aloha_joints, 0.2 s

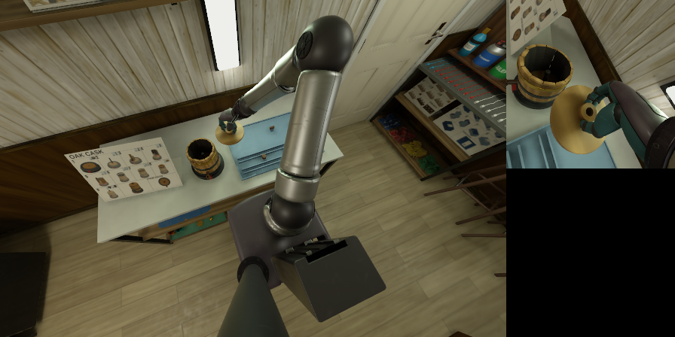R joints 28 42 30 109 -133 -10 86, 546 56 244, 0 -1 -100, 77 64 0, 31, tips 15 21 124, 25 68 126, 7 68 125, -10 42 56, -22 41 51. Torso joints 875. Base. Camera 1 132 919, 41 -15 -90, -35 -94 0
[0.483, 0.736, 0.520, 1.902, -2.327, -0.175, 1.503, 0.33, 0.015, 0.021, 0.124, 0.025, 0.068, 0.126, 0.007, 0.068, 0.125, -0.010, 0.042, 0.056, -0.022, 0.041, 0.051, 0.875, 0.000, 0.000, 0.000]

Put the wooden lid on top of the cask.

[0.370, 0.542, 0.471, 1.999, -2.280, -0.219, 1.617, 0.17, 0.017, 0.040, 0.120, 0.023, 0.058, 0.124, 0.006, 0.059, 0.122, -0.011, 0.042, 0.056, -0.021, 0.041, 0.051, 0.875, 0.000, 0.000, 0.000]
